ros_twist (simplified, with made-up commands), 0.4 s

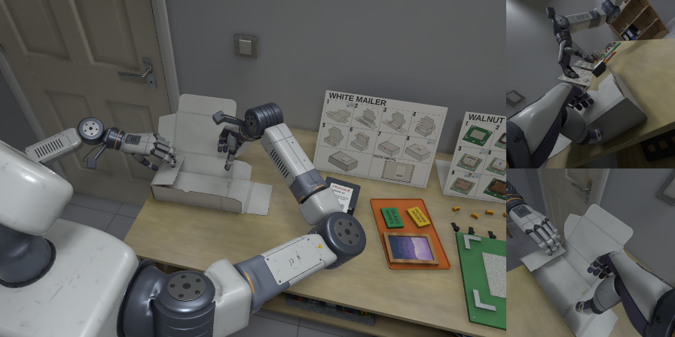R 579 -128 152, -24 28 -93, 88 47 -8, 64, tips 15 3 125, 21 81 125, 4 83 125, -12 82 122, -26 82 111. L 568 69 72, 19 -48 -86, -5 87 -49, 54, tips 15 -12 124, 21 -82 126, 4 -81 125, -12 -82 121, -28 -84 109. Base. Camera -140 -375 894, 67 15 -72, 24 -97 2

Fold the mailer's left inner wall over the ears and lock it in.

right_twist: {linear: {x: 0.116, y: -0.038, z: 0.055}, angular: {x: 0.42, y: 0.24, z: -0.49}}
right_gripper: {position: 0.045}
right_thumb: {thumb_x: 0.000, thumb_y: 0.038, thumb_z: -0.004}
right_index: {index_x: -0.003, index_y: -0.017, index_z: -0.002}
right_middle: {middle_x: 0.000, middle_y: -0.011, middle_z: -0.002}
right_ring: {ring_x: 0.000, ring_y: -0.007, ring_z: 0.000}
right_little: {little_x: 0.000, little_y: -0.009, little_z: -0.001}
left_twist: {linear: {x: 0.000, y: 0.000, z: 0.000}, angular: {x: 0.00, y: 0.00, z: 0.00}}
left_gripper: {position: 0.051}
left_thumb: {thumb_x: 0.000, thumb_y: 0.000, thumb_z: 0.000}
left_index: {index_x: 0.000, index_y: 0.002, index_z: -0.002}
left_middle: {middle_x: 0.000, middle_y: 0.000, middle_z: 0.000}
left_ring: {ring_x: 0.000, ring_y: 0.000, ring_z: 0.000}
left_little: {little_x: 0.000, little_y: 0.000, little_z: 0.000}
cmd_vel: {linear: {x: 0.000, y: 0.000}, angular: {z: 0.000}}
